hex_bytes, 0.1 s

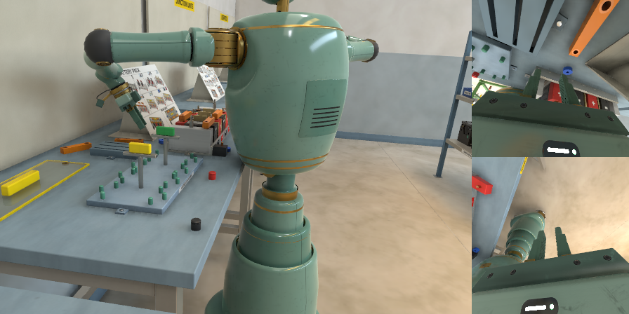R 281 166 1682, 0 100 -1, 80 0 60, 20. L -323 306 1297, 50 86 6, -12 0 99, 37. Base. Camera 397, 2 30 95, 100 -5 0

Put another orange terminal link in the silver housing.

800800800800800800D0C8F68937ED804806809A2E800800800
